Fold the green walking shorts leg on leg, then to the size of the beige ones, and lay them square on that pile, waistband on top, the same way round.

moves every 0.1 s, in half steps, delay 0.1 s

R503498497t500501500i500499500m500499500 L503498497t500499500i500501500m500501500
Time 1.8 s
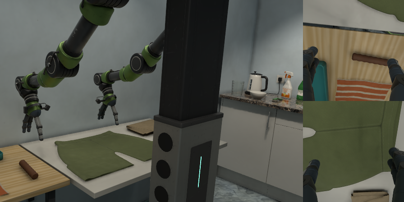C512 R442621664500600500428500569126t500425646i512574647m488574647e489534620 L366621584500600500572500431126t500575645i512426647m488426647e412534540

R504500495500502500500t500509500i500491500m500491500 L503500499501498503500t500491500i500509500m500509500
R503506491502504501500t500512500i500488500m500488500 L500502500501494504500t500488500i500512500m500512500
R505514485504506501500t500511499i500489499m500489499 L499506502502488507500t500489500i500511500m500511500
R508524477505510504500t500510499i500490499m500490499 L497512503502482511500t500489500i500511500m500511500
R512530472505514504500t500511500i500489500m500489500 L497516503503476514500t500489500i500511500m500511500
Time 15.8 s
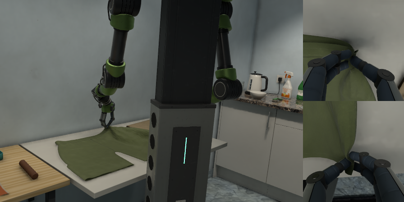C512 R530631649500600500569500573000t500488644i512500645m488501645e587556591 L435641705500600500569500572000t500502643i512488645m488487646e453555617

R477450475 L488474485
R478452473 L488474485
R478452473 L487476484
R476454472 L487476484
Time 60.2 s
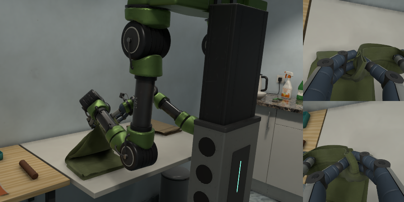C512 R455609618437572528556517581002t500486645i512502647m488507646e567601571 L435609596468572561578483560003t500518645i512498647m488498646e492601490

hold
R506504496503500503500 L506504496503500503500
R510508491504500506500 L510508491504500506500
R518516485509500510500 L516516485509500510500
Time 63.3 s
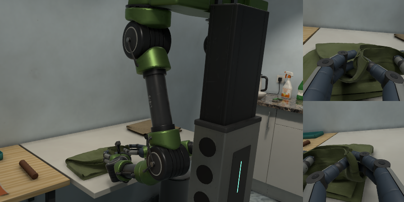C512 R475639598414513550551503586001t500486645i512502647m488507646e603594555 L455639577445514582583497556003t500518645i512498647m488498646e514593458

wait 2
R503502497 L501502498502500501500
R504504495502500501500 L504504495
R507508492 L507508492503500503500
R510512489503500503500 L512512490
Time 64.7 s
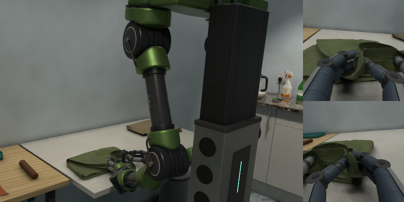C512 R481644593414507551551502586001t500486645i512502647m488507646e606593558 L461645572445507583583498556003t500518645i512498647m488498646e513592455

R506504496502500501500 L506504496
hold
hold
hold
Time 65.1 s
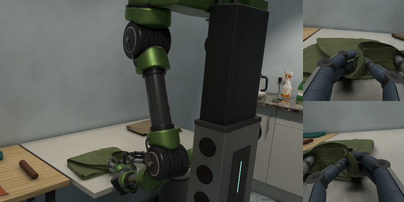C512 R482645592414506551551501586001t500486645i512502647m488507646e606593558 L462645571445507583583498556003t500518645i512498647m488498646e513592454

hold
R502500501i500477486 L499500497t500471485i500524486m500520488
R503500503t500519490i500489492m500489494 L498500495t500481491i500512492m500509494
R507500505500502500500t500496499i500513499m500511500 L495500492502498501500t500501498i500487499m500486500
R510500508500504500500t500480501i500525500m500525501 L493498491502496501500t500516501i500475500m500477501
R514500509t500476502i500532501m500527501 L491500488500494500500t500520501i500469500m500469501
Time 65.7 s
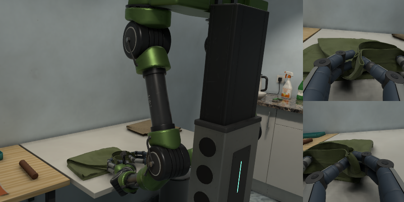C512 R482645593414506551551501586008t500485644i512508645m488512646e606592557 L461645570444507583583498556010t500518644i512492646m488491645e514592455

R514500509500506500500t500481501 L490498486499494502500t500518501i500476500
R514498509500506500500t500493500i500511500m500508500 L491500484499494502500t500507500i500488500m500488500
R514498509500506500500 L491500484500494500500t500501500m500497500
R516500510500506500500 L494500483500494500500
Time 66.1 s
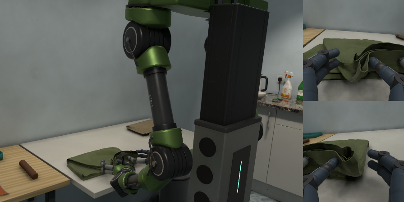C512 R485645594416507554554501584054t500464646i512535647m488535647e607592556 L459645568441506581581499559055t500537645i512465646m488465647e516591454

R516500508501506498500 L494500483500494500500
R517500506501508498500 L494500481500494500500
R519500505500508500500 L496500482500492500500i500501500
R519500505500508500500 L498500482
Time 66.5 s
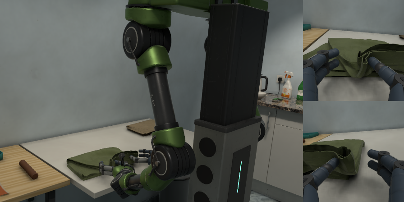C512 R488645596418507557558501582054t500464646i512535647m488535647e609591555 L458645565438506578579499562054t500536645i512465647m488465647e518590453

R518500504500506500500 L498500482498494499500
R518500504500506500500 L496500482498492499500
R518500502500506500500 L496500482499492502500
R518500502502508501500 L498500482499492502500
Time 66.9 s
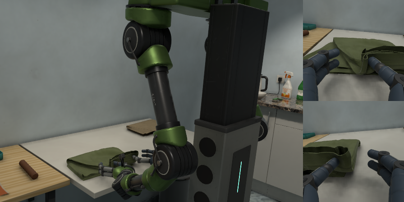C512 R491645597421507561561501579054t500464646i512535647m488535647e611590556 L457645561435507576576499565054t500536645i512466647m488465647e519589451

R518500504 L497500480500494500500
R517500506500508500500 L496498482500494500500
R519498507501508498500 L496498482500492500500
R518498504501508498500 L496498482500492500500
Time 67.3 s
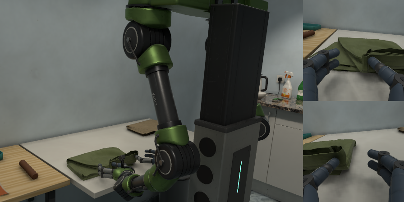C512 R495645597423507564564501577054t500464646i512535647m488535647e614589557 L457645558432507573573500568054t500536645i512466647m488465647e520588450

R518498504501506498500 L496498482500492500500
R515498505500506500500t500501500 L495498483500494500500
R515498505500506500500 L497498486500494500500
R511500504 L498500489
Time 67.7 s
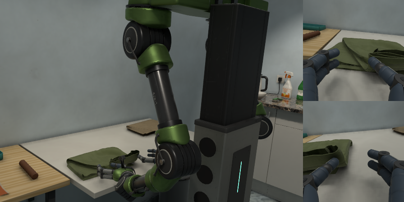C512 R498645598426507567567500574055t500463646i512535647m488535647e616587558 L456645555429507570570500571055t500537645i512466647m488465647e520587448

R509500503500504500500t500503500 L497500490t500497500
Rt500505500 L498500495499498502500t500495500
Rt500507499 Lt500493500
Rt500509499 Lt500492500
